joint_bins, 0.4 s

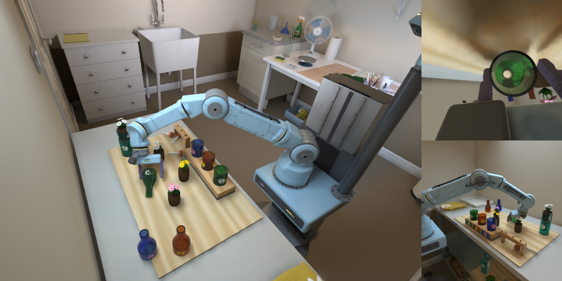R joints 37 61 8 60 4 80 45, 662 -273 41, 20 49 -84, -92 38 0, 72. Torso joints 442. Base. Camera 790 405 762, -44 -65 -62, -85 52 6

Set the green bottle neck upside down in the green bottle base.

128 128 128 128 128 128 128 199 128 128 128 128
